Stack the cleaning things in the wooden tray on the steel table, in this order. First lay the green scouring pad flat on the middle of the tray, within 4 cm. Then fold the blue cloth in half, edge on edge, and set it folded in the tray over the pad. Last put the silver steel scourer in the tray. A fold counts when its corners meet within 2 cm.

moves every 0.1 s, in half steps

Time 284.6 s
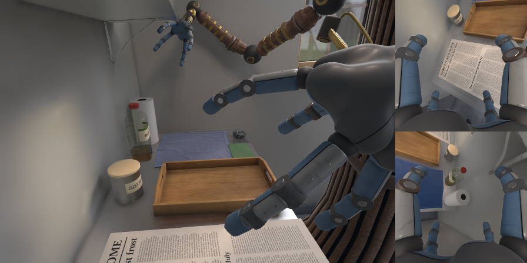C522 R468505548458566438417499556195t500390679i609500679m500609679r391500679e581521591 L524538316446572544552488585195t500610679i610500679m500390679r390500679e654528311

R503498501 L503498501t500499500i499500500m500501500r501500500
L503500505t500494500i494500500m500506500r506500500
L502502513t500488500i488500500m500512500r512500500e488518508
L502506523500502500500t500489500i488500500m500512500r512500500e478536519
L500510533501502497500t500491500i489500500m500511500r511500500e478536519
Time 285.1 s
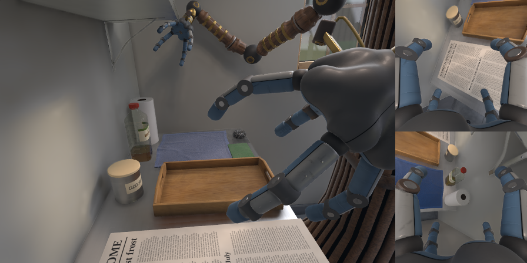C522 R468505548458566438417499556195t500390679i609500679m500609679r391500679e581521591 L523539319446572544553488584175t500598679i597500679m500403679r403500679e653532314

R504500503 L499516545501502497500t500494500i496500500m500504500r504500500e485526516
L500520555501504497500t500495500i496500500m500504500r504500500e491520513
L500524566500504496500i500500499m500500499r500500499e492520515
L498528576502504495500t500498501i486500501m500514501r514500501
L498532585502506495500t500502500i498500500m500502500r502500500
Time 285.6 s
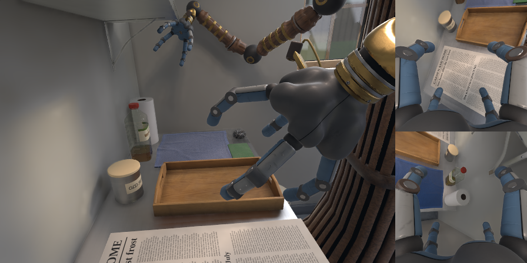C522 R468505548458566438417499555195t500390679i609500679m500609679r391500679e581521591 L523545334450573546554485583163t500592679i591500679m500409679r409500679e650539319

L497534592502506495500t500501500i497500501m500503501r503500501
R503498501 L495536597502506495500t500488500i484500500m500516500r516500500
L496538599503506492500t500498499i502500499m500499499r499500499
L496538599503506492500t500495500i496500500m500504500r504500500
L498536598502506495500t500505499i510500499m500490499r490500499
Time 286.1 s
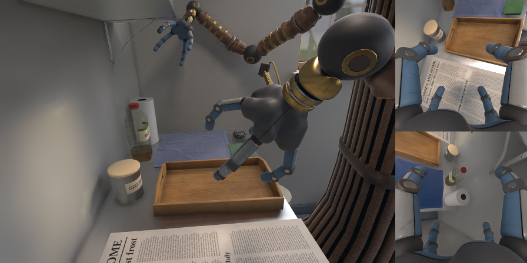C522 R468505548458566438417499556195t500390679i609500679m500609679r391500679e581521591 L521557364458576550558480579151t500587679i584500679m500417679r417500679e646546325

L498536598502508495500
L497536597502508495500
L497538597504506494500m500497500r497500500
L500538598504506494500
L502534597502506495500i501500500
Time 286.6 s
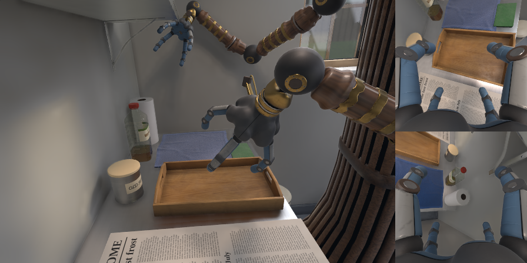C522 R468505548458566438417499556195t500390679i609500679m500609679r391500679e581521591 L520568391465576554561475575160t500590679i589500679m500410679r410500679e639554332

L504532598501506493500e463524520
L509530598501506493500e463522520
L513528598502506495500e465522523
L516526599504506494500e466524527
L520524597504506494500e467522529
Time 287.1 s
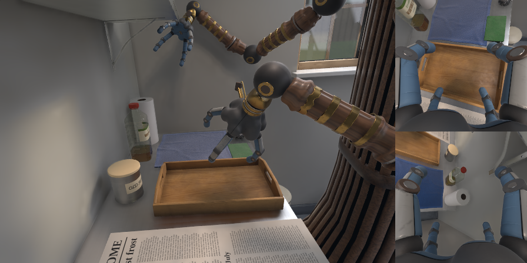C522 R468505548458566438417499556195t500390679i609500679m500609679r391500679e581521591 L522576415472578557563470571160t500590679i590500679m500410679r410500679e631560338

L522522598504508494500e466522532
L526520596502508495500e467522533
L528518597501506493500e467524538
L531518598503506492500e469524541
L531518598504506494500e468524544
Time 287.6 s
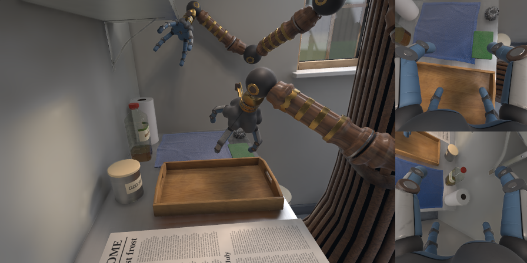C522 R468505548458566438417499556195t500390679i609500679m500609679r391500679e581521591 L530582446482578560566464566160t500590679i590500679m500410679r410500679e623566347

L531516598504506494500e468524549
L531516598504508494500e468524555
L531518598504508494500e470522558
L529518593502506495500e475520559
L525516585502506495500e476518558
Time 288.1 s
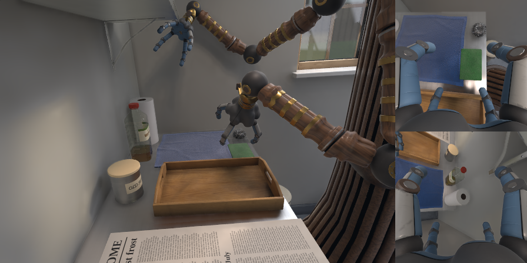C522 R468505549458566438417499556195t500390679i609500679m500609679r391500679e581521591 L537587470490577562567459562160t500590679i590500679m500410679r410500679e615572361

L523514576502504495500
L522512565502504495500
L519508553503504496500
L515506541
L509504529502502499500
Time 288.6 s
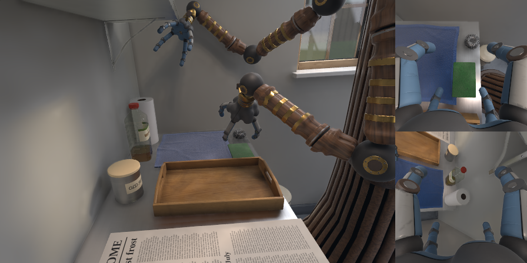C522 R468505549458566438417499556195t500390679i609500679m500609679r391500679e581521591 L542590489495577564568456559160t500590679i590500679m500410679r410500679e612575372

L509504518501502497500
L507502510
L504500503
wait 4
L503498496
L502498495
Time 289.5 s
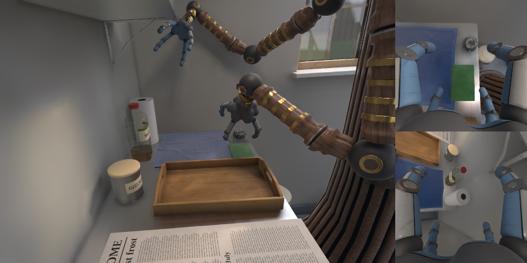C522 R468505549458566438417499556195t500390679i609500679m500609679r391500679e581521591 L543591491497577564568455558160t500590679i590500679m500410679r410500679e612575375

hold
hold
L504500498
L504510503
L504522509501502502500
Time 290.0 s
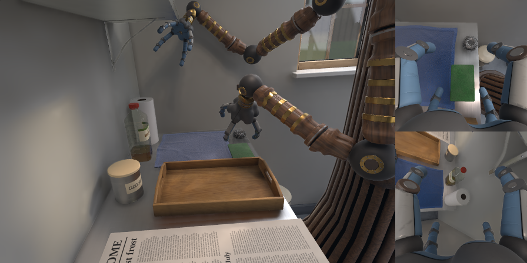C522 R468505549458566438417499555195t500390679i609500679m500609679r391500679e581521591 L543592492496577564568455558160t500590679i590500679m500410679r410500679e612575374

L507540514e495498494
L509554518502502499500
L508554516502502499500
L507546510
L506536504
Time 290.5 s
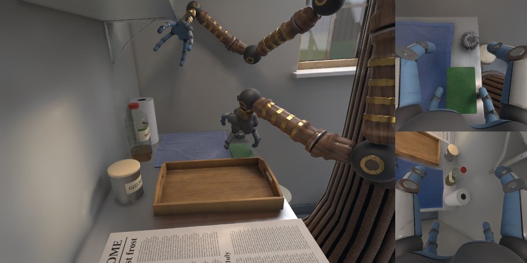C522 R468505549458566438417499556195t500390679i609500679m500609679r391500679e581521591 L545606496498576564569454557160t500590679i590500679m500410679r410500679e612575373

L504526498
L501518497
L501512497
hold
hold
hold
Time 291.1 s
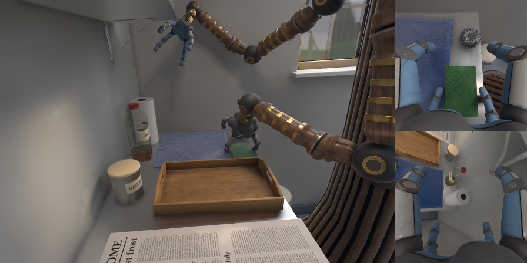C522 R468505549458566438417499556195t500390679i609500679m500609679r391500679e581521591 L545609496498577564569455557160t500590679i590500679m501411679r411501679e612575372

L502510495t500493500i494500500m499505500r505499500
L502516490t500488500i489500500m499511500r511499500
L502518490t500488500i488500500m498512500r512498500
L500516491t500492500i488500500m497512500r512497500
L500512491i488500500m497512500r512497500
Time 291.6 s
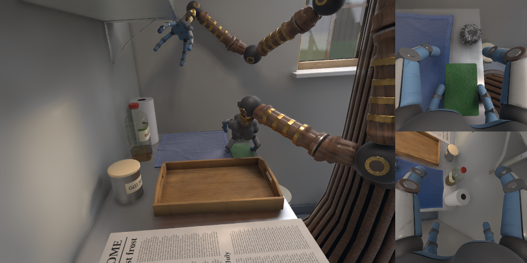C522 R468505549458566438417499556195t500390679i609500679m500609679r391500679e581521591 L545611495497577564569455557134t500577679i578500679m504424678r424504678e613574370

L502512490t500497500i488500500m496512500r512496500
L502510490t500495500i488500500m496512500r512496500
L502510490t500492500i488500500m496512501r512496501e495498489
L503508492t500489500i488500500m497512501r511497501e495498489
L504508489t500488500i489500500m497510500r509497500
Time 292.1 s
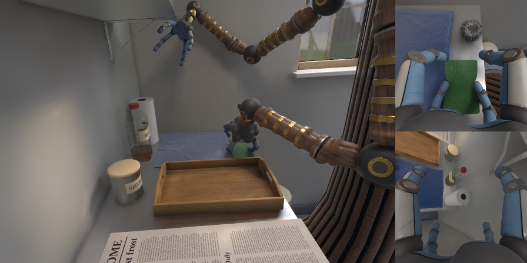C522 R468505549458566438417499556195t500390679i609500679m500609679r391500679e581521591 L545614492497577564569455557104t500566679i558500679m503443679r443503679e612574367

L503508492t500488500i495500500m497505500r505497500
L503508492t500488500i496500500m496504500r504496500
L503506492t500498500i494500499m496506499r506496499
Lt500490497i480500495m496520495r520496495
Lt500482494i468500489m496532489r532496489
